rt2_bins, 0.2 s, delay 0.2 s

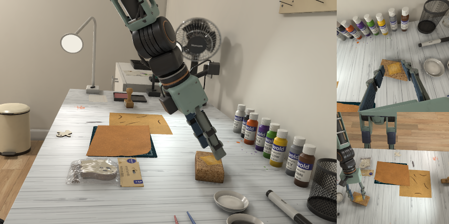R 699 -58 72, 56 8 -83, 15 -99 0, 58. Camera 442 -683 322, 22 94 -26, 97 -20 10

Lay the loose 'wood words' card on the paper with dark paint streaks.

0 120 131 140 129 135 103 147
